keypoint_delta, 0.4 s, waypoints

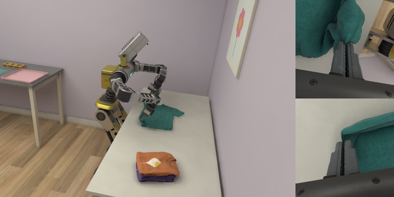R 33 901 1593, -40 91 13, 27 -2 96, 3. L 84 845 1878, -40 91 11, -90 -41 14, 2. Base. Camera 1735, 3 41 91, 100 -8 0

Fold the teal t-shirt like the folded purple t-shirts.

R520510500497497500487495492 L546533490492495498484493502 B500500500
